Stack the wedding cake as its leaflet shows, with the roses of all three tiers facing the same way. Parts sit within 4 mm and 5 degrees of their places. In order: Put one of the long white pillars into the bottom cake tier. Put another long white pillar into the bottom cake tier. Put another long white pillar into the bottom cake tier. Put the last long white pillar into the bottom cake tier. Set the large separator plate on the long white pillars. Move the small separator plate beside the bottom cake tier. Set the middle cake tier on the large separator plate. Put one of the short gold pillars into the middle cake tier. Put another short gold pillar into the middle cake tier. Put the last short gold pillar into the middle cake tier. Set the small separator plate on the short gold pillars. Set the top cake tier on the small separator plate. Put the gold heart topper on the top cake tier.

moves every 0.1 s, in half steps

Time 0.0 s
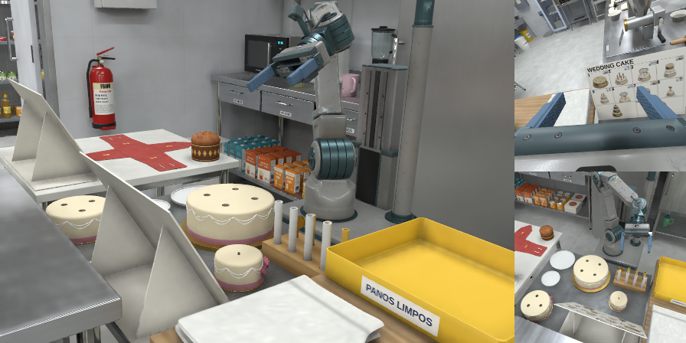C517 R508533505438541433435521573110e548506632

hold
B497500500
B488500500
B476500500
B463500500
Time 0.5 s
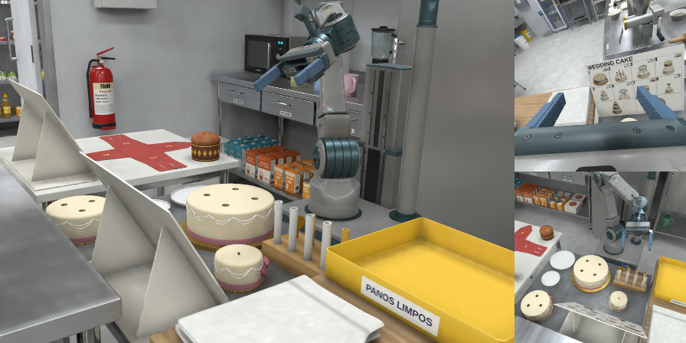C517 R513533509438541433435521573110e552506635

B453500500
B444500500
B438500500
B434500500
B433500501
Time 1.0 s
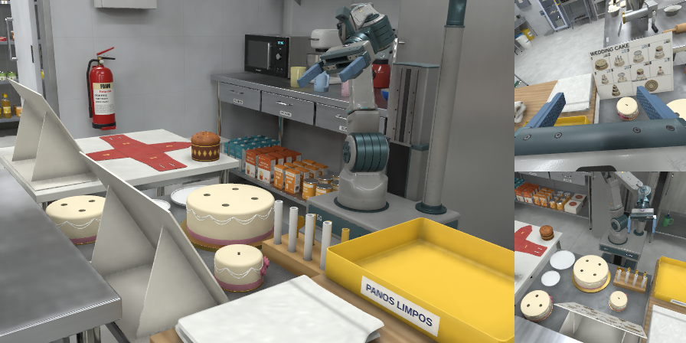C517 R538533527438541433435521573110e575506653

B433500501
B437500500
B442500500
B450500500
B459500500
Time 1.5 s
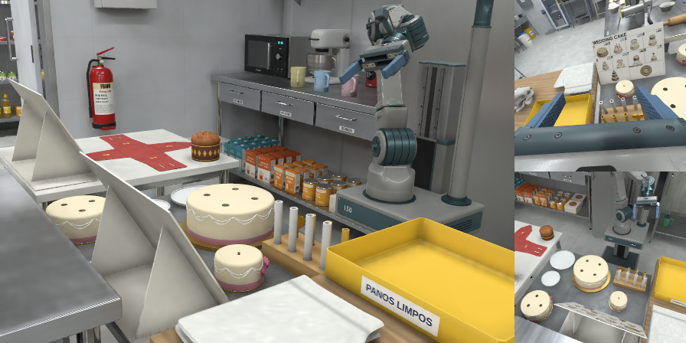C517 R563533546438541433435521573110e601506671

B471500500
B483500500
hold
hold
hold
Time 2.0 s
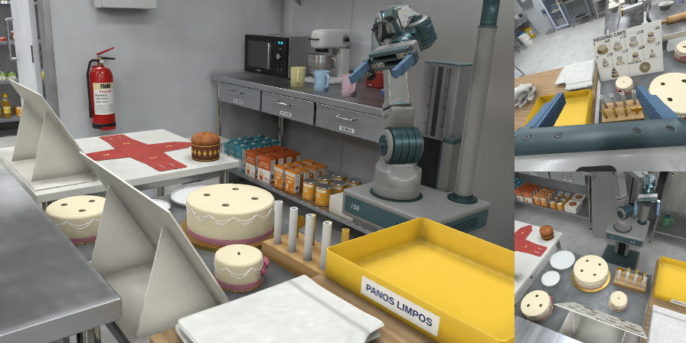C517 R568533549438541433435521573110e608506676

hold
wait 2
R500498500
R500488500e500488500
R500472500e500472500
R500458500e500460500
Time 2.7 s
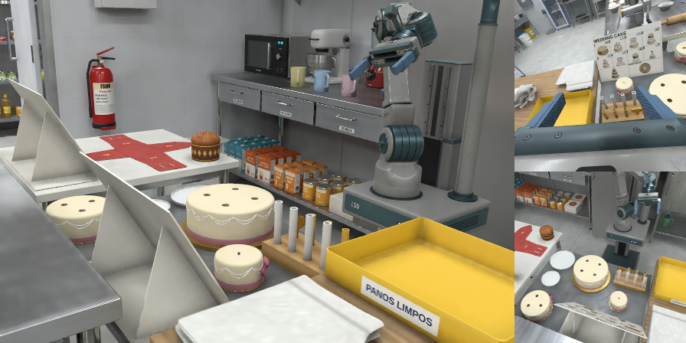C517 R568530549438541433435521573110e608504676

R500448500e500458500
R500448500e498458500
R500454500e500458500
R500460500e500458500
R500460500e500458500
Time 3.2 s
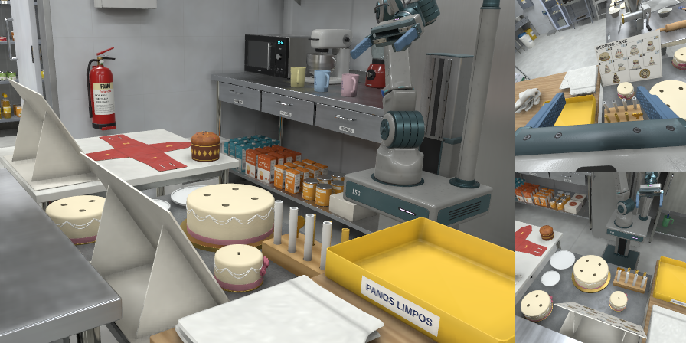C517 R568518549438541433435521573110e608492676

R500460500e500458500
R498458500e500458500
R500458500e500458500
R500466500e502458500
R500480500e502466500
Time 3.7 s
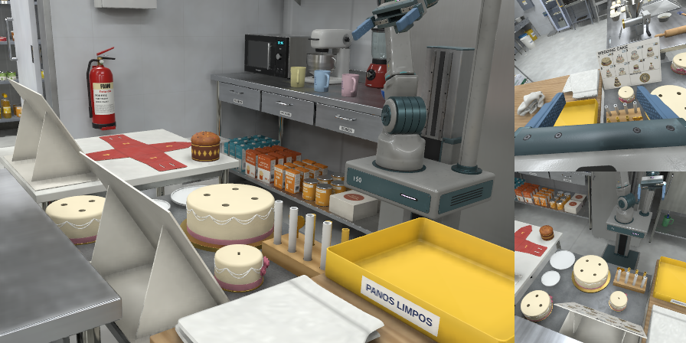C517 R568507549438541433435521573110e608481676

hold
hold
hold
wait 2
R500500500
R500508496502500498500
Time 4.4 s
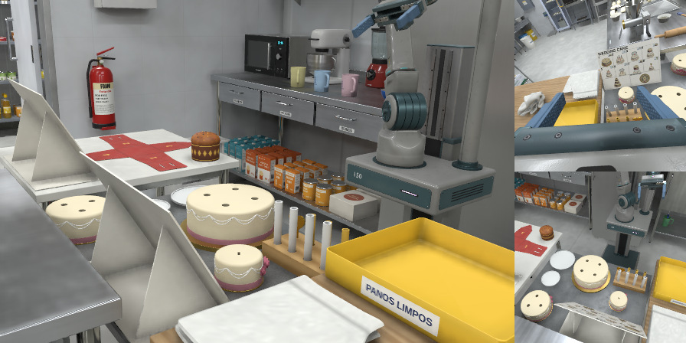C517 R568507549438541433435521573110e608479676

R500522488504498496500
R497538476508496494500
R497554468512494492500
R497568464514494490500
R495580460514494488500
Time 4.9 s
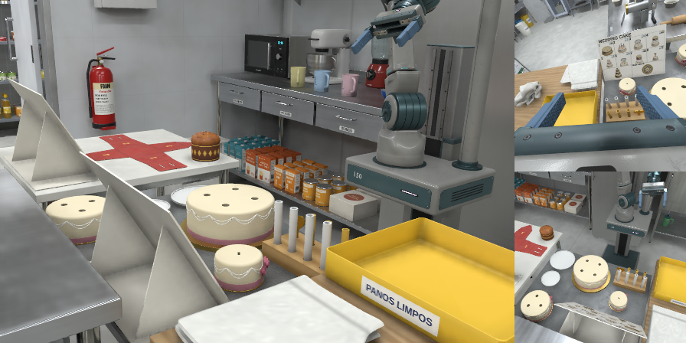C517 R567518543443550435434520572110e608477668

R493594458516494486500
R493604458518494484500
R491612460518496484500
R487616464516496484500
R481618468514498486500
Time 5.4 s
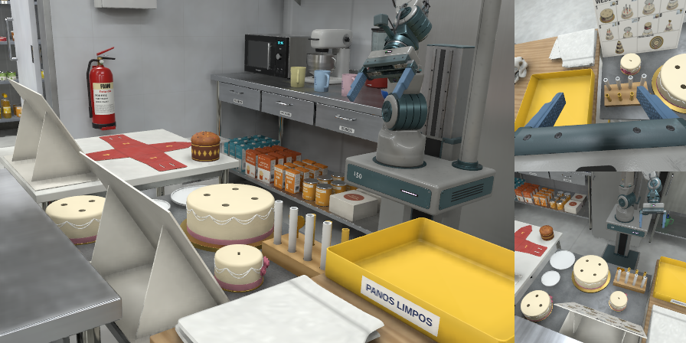C517 R565546532454567441433518572110e610473646

R475618475512500488500
R472616483512504490500
R466610489510506492500e518516392
R458602497506506496500e522522392
R452592501504506500500e526530393
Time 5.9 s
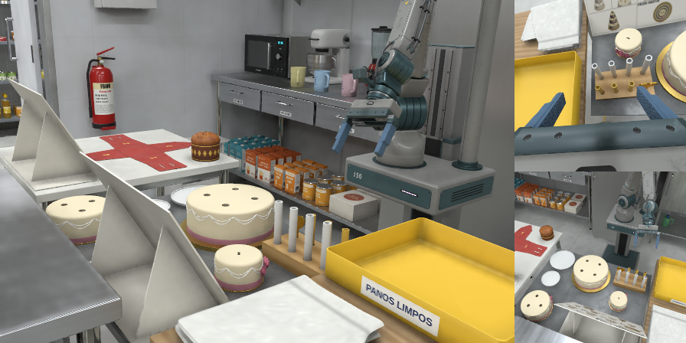C517 R557576528458576449437517576110e615476617

R446582507504508504500
R440570511502508508500
R440558515500508512500
R440544517500508514500
R442532515500506516500e526548425
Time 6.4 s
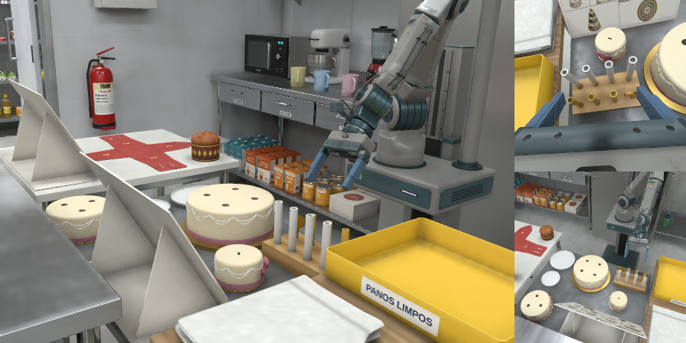C517 R542593531449573454442511581110e621487593

R444522517498506518500e521546436
R450514517498504518500
R456508515500502518500
R464504513500502516500
R472500511500502514500
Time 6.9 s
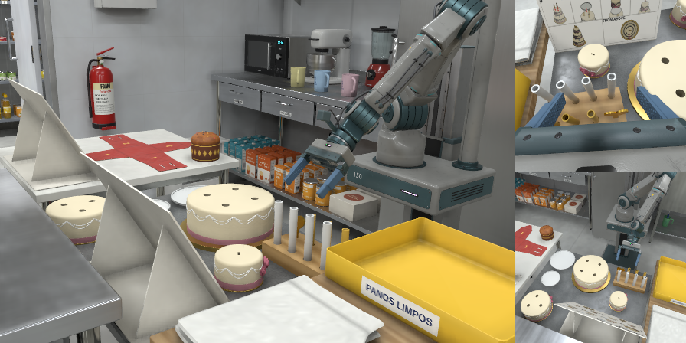C517 R529597534438564456444503583110e626498579

R480498508500502510500
R486498504500500506500
hold
hold
hold
R492508500498500500460
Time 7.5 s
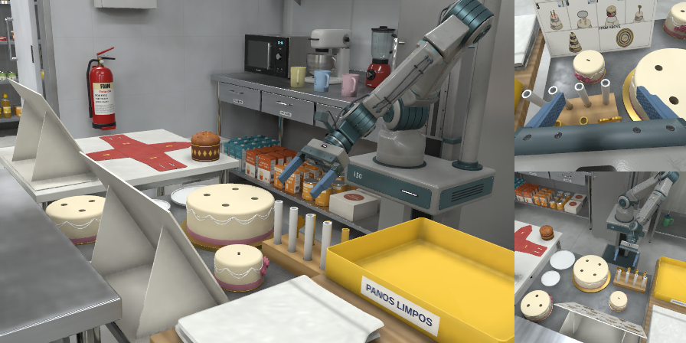C517 R526597535434561456444500583110e627501575

R484518500498500500460
R476528497500502500460
R472530493500500500463
R468534487500500500500
R464536481e463532471
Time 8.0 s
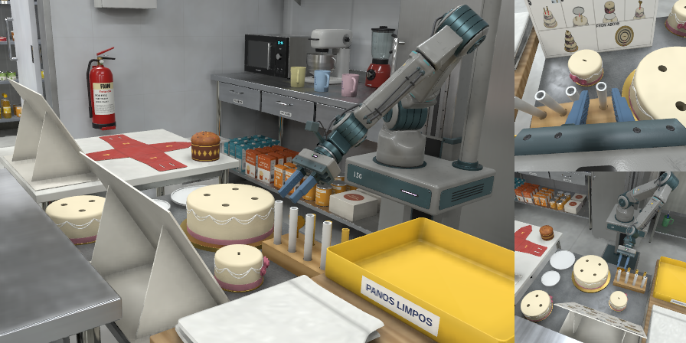C517 R520604534434561456444500583034e622508569

R468530481
R476520487
R488510494
hold
R500500500
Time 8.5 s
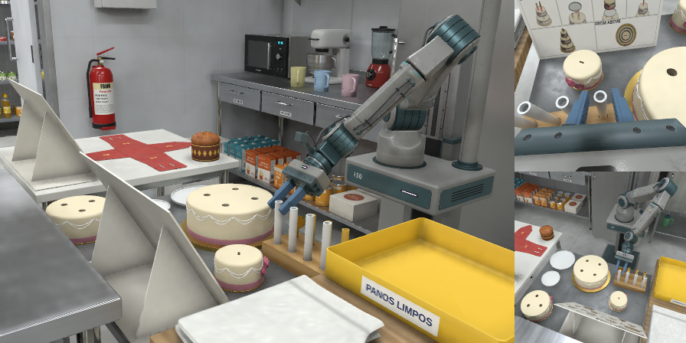C517 R514609531434561456445500583034e617512565

R500500500500500500466
hold
hold
hold
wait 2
R500486500
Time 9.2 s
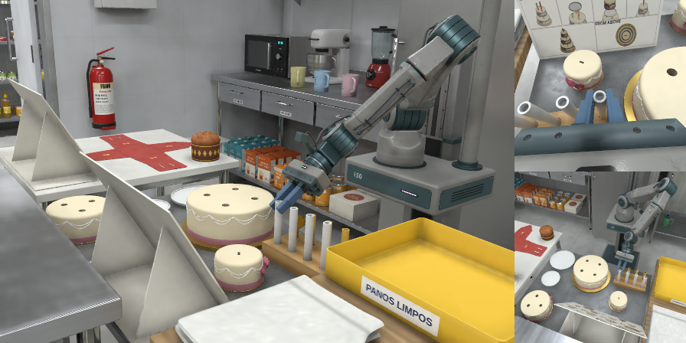C517 R514609531434561456445500583017e617512565

R500470500
R500452502
R500438502500498500500
R500420502500492500500
R496408504500488500500
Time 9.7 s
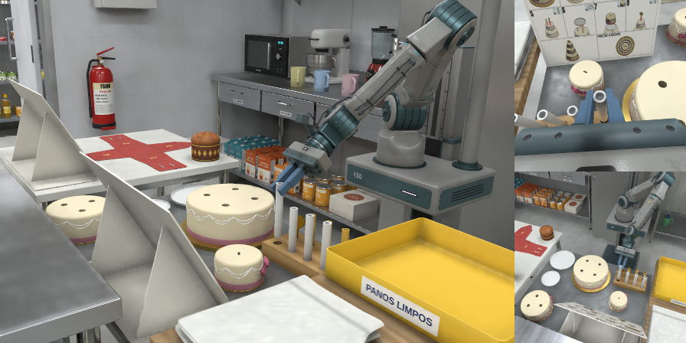C517 R514595531435561454442500582017e616501575

R480408514500484500500
R461418527500482500500
R435442543500482500500
R417468556500482500500
R411488560500484500500
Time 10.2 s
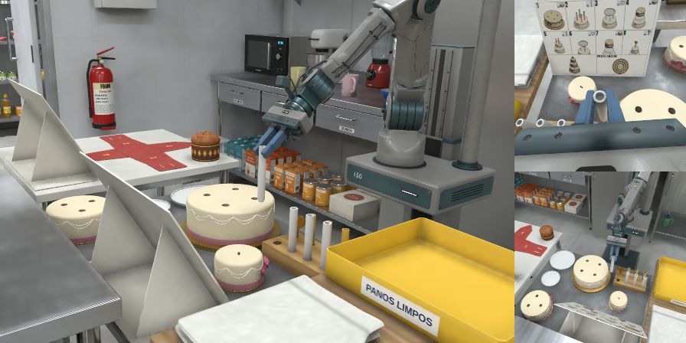C517 R502578539443561445431500572017e599486596

R411498562500484500500
R421508556500486500500
R433516547500488500500
R459522529
R480524512
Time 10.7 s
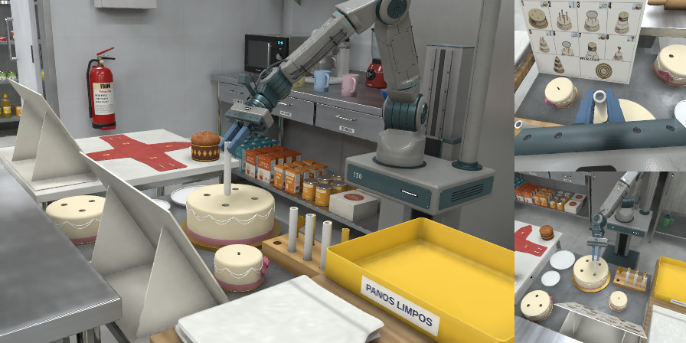C517 R484580551450561439423501564017e582490598

R496516502
R500506500
hold
hold
R502510498
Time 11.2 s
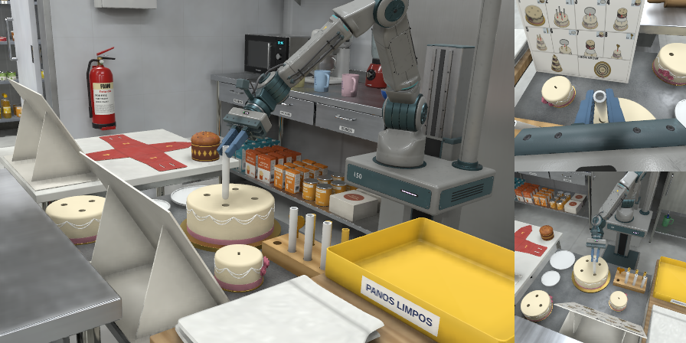C517 R483582552449560439423500564017e581492596

R504520496500498500500
R504538494
R502554498
R500564500
R500566500
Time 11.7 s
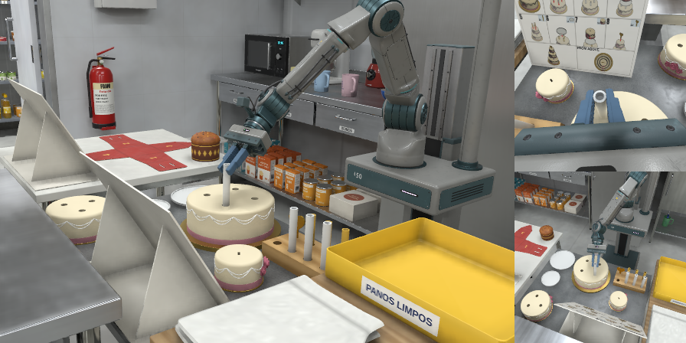C517 R484595551450560438423500563017e578497591

R502564500
R502560500
R502546500
R502532500
R502516500
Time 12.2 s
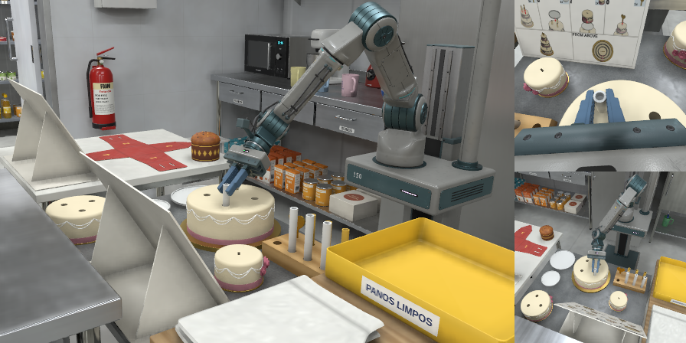C517 R483607551449560438423500564017e573506584

R502506500502500500517
hold
hold
hold
hold
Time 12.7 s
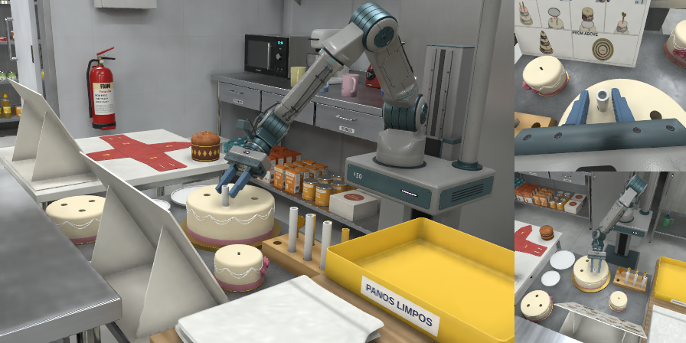C517 R484607551449561439423499564034e573506583

hold
R502488502
R506472506
R516452510500498498500
R526442507
